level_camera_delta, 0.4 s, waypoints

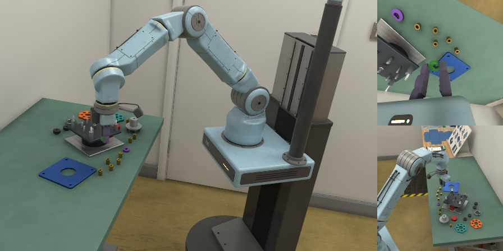R -180 594 1084, 0 100 1, 40 1 -92, 21. Base. Camera 692, 5 44 90, 99 -11 0

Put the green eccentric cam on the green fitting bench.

R528552433500500500495 B500500500
